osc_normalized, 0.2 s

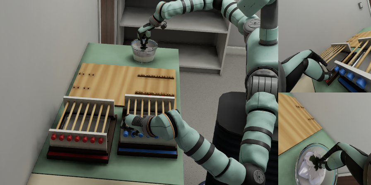R 605 -312 87, -2 1 -100, 98 18 -2, 0, tips 14 31 105, 14 44 106, 5 37 55. L 471 432 133, 28 -38 -88, -94 8 -33, 11, tips 12 -23 104, 13 -57 106, 5 -36 62. Base. Camera 241 1346 890, 18 -82 -54, -97 -25 4

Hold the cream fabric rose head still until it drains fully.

[0.001, -0.010, 0.057, 0.000, 0.000, 0.000, 1.00, -0.004, -0.006, 0.003, 0.000, 0.000, 0.000, 0.000, 0.000, 0.000, 0.000, 0.000, 0.000, 0.000, 0.000, 0.000, 0.72, 0.000, 0.000, 0.000, 0.000, 0.000, 0.000, 0.000, 0.000, 0.000, 0.000, 0.000, 0.000]
